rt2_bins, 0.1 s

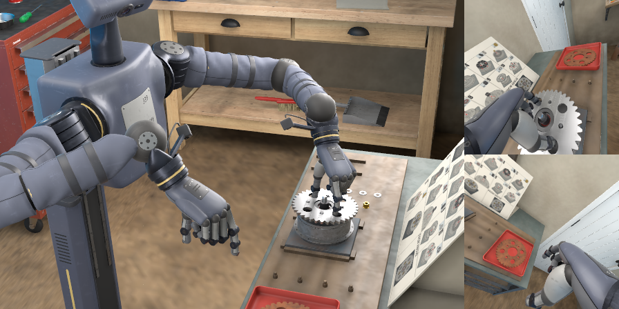R 460 -323 1102, 0 0 -100, 100 0 0, 56, tips 15 -1 125, 15 95 126, 6 44 74, -10 40 65, -22 39 59. L 548 80 966, -11 -17 -98, -80 60 -1, 46, tips 14 -5 125, 14 -87 126, 6 -45 62, -10 -43 56, -22 -42 50. Base. Camera 939 -1207 1826, -38 79 -48, 91 42 -4

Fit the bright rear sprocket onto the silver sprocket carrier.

0 128 128 128 128 128 128 106 128 128 128 128 128 128 128 128 128 128 128 128 128 128 128 128 128 127 128 128 128 174 128 128 128 128 128 128 128 128 128 128 128 128 128 128 128 128 128 128
